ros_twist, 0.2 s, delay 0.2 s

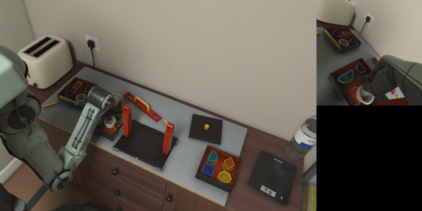R 453 -30 903, -2 -4 -100, 96 28 -3, 0, tips 19 44 149, 23 60 150, 8 54 75, -14 52 68. Base. Camera -177 -501 1798, 64 25 -72, 42 -90 7

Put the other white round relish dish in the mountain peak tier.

twist: {linear: {x: -0.006, y: -0.001, z: -0.004}, angular: {x: 0.00, y: 0.00, z: 0.00}}
gripper: {position: 0.000}
thumb: {thumb_x: 0.000, thumb_y: 0.000, thumb_z: 0.000}
index: {index_x: 0.000, index_y: 0.000, index_z: 0.000}
middle: {middle_x: 0.000, middle_y: 0.000, middle_z: 0.000}
ring: {ring_x: 0.000, ring_y: 0.000, ring_z: 0.000}
cmd_vel: {linear: {x: 0.000, y: 0.000}, angular: {z: 0.00}}
